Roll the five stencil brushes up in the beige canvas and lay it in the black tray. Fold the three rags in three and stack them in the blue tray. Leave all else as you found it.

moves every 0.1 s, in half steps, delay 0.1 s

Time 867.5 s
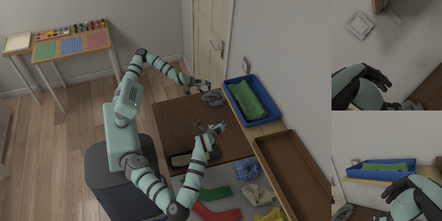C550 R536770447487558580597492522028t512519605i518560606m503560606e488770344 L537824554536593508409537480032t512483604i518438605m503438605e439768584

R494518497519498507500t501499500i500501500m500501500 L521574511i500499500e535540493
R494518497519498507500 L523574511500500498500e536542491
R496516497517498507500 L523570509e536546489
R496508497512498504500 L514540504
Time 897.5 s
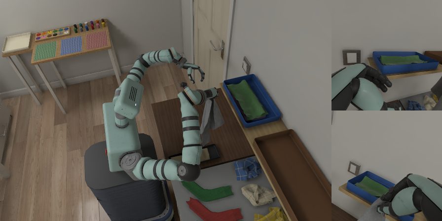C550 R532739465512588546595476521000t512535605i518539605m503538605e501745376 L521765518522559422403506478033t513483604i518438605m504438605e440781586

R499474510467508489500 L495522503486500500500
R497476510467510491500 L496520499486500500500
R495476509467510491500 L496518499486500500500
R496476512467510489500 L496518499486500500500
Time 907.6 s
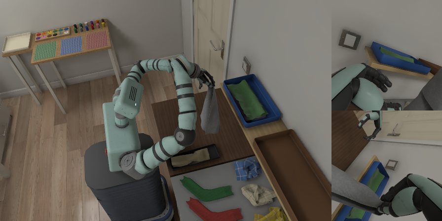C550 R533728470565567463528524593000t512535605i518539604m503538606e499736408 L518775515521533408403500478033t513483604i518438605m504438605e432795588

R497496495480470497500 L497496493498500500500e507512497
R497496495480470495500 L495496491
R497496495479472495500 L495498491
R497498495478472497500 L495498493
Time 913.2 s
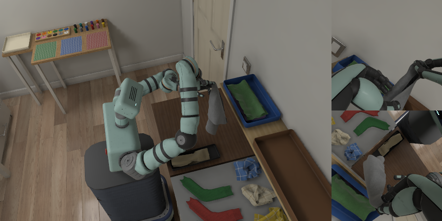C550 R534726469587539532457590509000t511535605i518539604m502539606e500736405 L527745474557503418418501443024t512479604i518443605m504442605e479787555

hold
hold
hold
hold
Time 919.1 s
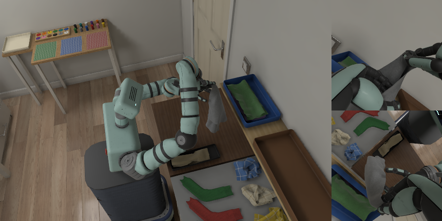C550 R534726469587539532457590509000t511535605i518539604m502539606e500736405 L530745467557504418418501443024t512479604i518443605m504442605e484793543

hold
hold
hold
hold
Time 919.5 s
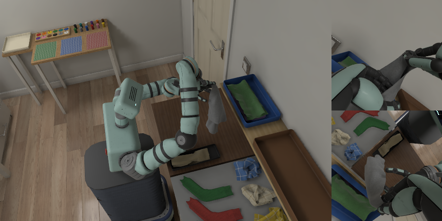C550 R534726469587539532457590509000t511535605i518539604m502539606e500736405 L530745467557504418418501443024t512479604i518443605m504442605e484793543

hold
hold
hold
hold
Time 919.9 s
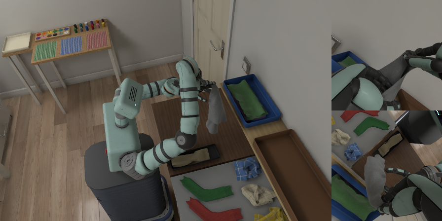C550 R534726469587539532457590509000t511535605i518539604m502539606e500736405 L530745467557504418418501443024t512479604i518443605m504442605e484793543

hold
hold
hold
hold
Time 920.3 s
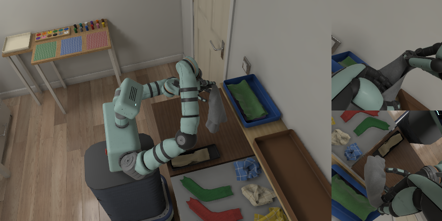C550 R534726469587539532457590509000t511535605i518539604m502539606e500736405 L530745467557504418418501443024t512479604i518443605m504442605e484793543

hold
L497506493
L496516489e502530484
L496524487e504548474
L498528488e500554472
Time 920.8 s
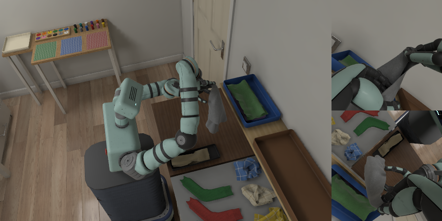C550 R534726469587539532457590509000t511535605i518539604m502539606e500736405 L530748465557504418418501443024t512479604i518443605m504442605e485799540

L495536491e496560473
L493540495e489566476
L495544495e485568478
L495544495e479566479
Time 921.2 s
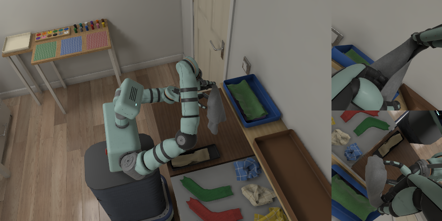C550 R534726469586539532457590509000t511535605i518539604m502539606e500736405 L529756464557504418418501443024t512479604i518443605m504442605e484809535

L494544497e477564478
L494538497e477558478
L496534497e477552480
L496532497
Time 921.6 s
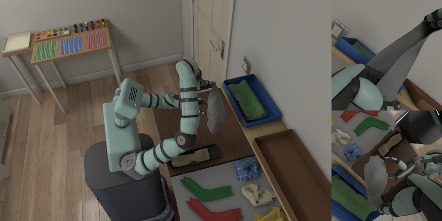C550 R534726469587539532457590509000t511535605i518539604m502539606e500736405 L529766463557504418418501443024t512479604i518443605m504442605e479823530

L496530497
L496526499
L496514499
hold
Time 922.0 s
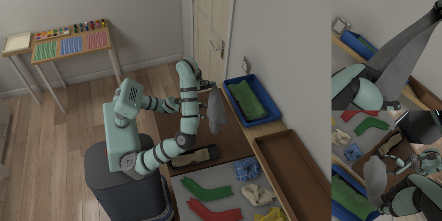C550 R534726469587539532457590509000t511535605i518539604m502539606e500736405 L529773463557504418418501443024t512479604i518443605m504442605e475830530

hold
hold
hold
hold
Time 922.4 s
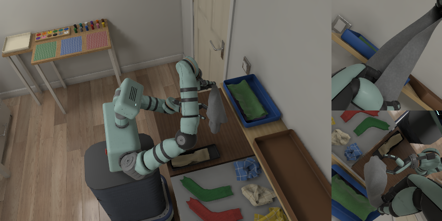C550 R534726469587539532457590509000t511535605i518539604m502539606e500736405 L528774463557504418418501443024t512479604i518443605m504442605e475830530

hold
hold
hold
hold
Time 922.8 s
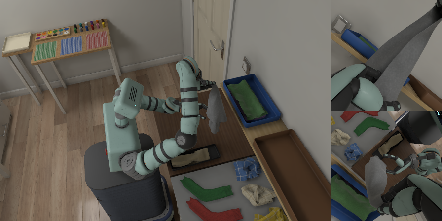C550 R534726469587539532457590509000t511535605i518539604m502539606e500736405 L528773463557504418418501443024t512479604i518443605m504442605e475830530

hold
hold
hold
hold
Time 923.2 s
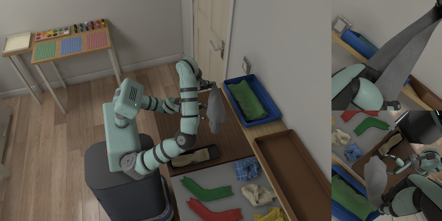C550 R534726469587539532457590509000t511535605i518539604m502539606e500736405 L528773463557504418418501443024t512479604i518443605m504442605e475830530

hold
hold
hold
hold
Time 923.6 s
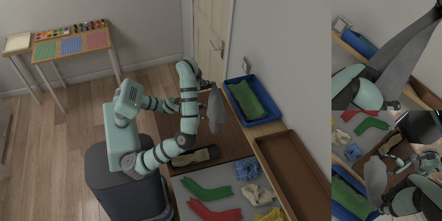C550 R534726469587539532457590509000t511535605i518539604m502539606e500736405 L528773463557504418418501443024t512479604i518443605m504442605e475830530

hold
L495500507
L493502517e489514504
L493502521e486520500
L493500519e486518500
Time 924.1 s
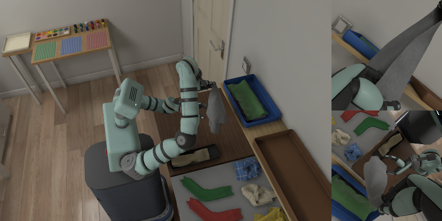C550 R534726469587539532457590509000t511535605i518539604m502539606e500736405 L528774465557504418418501443024t512479604i518443605m504442605e473833530

L494498511
hold
hold
Lt500498501i500501501m500503500
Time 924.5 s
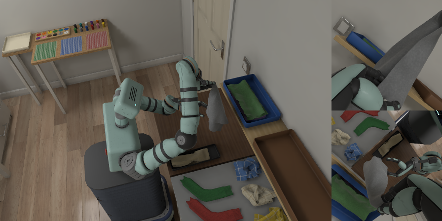C550 R534726469587539532457590509000t511535605i518539604m502539606e500736405 L527774467557504418418501443024t512479604i518443605m504442605e472834530

Lt500496501i500503501m500505500
Lt500496500i500504500m500505500
Lt500494500i500506500m500505500
Lt500494500i500506500m500505500
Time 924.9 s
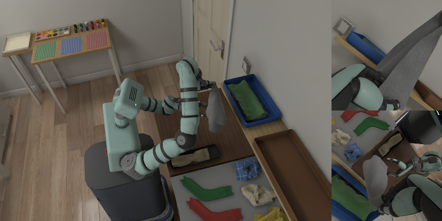C550 R534726469587539532457590509000t511535605i518539604m502539606e500736405 L527775467557504418418501443018t513476605i518445606m504446605e472834530

Lt500495500i500505500m500505500
Lt500494500i500506500m500505500
Lt500494500i500506500m500505500
Lt500494500i500506500m500506500
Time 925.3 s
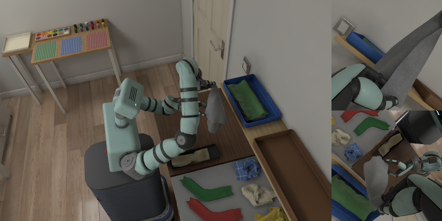C550 R534726469587539532457590509000t511535605i518539604m502539606e500736405 L527774467557504418418501443006t513470605i518451606m504452606e472834530

Lt500494500i500507499m500506500
Lt500494499i500507498m500506499
Lt500493499i499504499m500502499
Lt501487496i498509497m500504498
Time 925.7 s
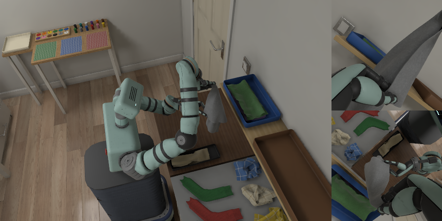C550 R534726469587539532457590509000t511535605i518539604m502539606e500736405 L527774467557504418418501443000t513466606i519456606m504458606e472834530

Lt502480492i498513495m500506497
Lt503474489i498519491m501509495
Lm501509496
Li497517492
